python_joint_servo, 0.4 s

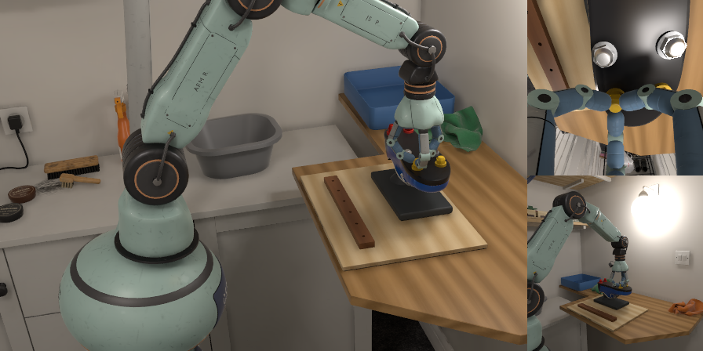R joints -10 21 93 -2 59 41, 498 84 1051, 0 -1 -100, 86 -51 1, 11, tips 0 -13 132, 12 7 132, -12 7 132. Torso joints 291. Base. Camera 184 -1139 1690, 0 89 -46, 100 -4 -7
arm.servo_j([-0.172, 0.373, 1.627, -0.032, 1.023, 0.720])
arm.gripper.move(0.011)
arm.move_thumb(0.000, -0.013, 0.132)
arm.move_index(0.012, 0.007, 0.132)
arm.move_middle(-0.012, 0.007, 0.132)
torso.move(0.291)
base.move(0.000, 0.000, 0.000)

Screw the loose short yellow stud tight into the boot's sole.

arm.servo_j([-0.171, 0.372, 1.632, -0.033, 1.017, 1.655])
arm.gripper.move(0.000)
arm.move_thumb(0.000, -0.011, 0.131)
arm.move_index(0.007, 0.003, 0.129)
arm.move_middle(-0.008, 0.003, 0.129)
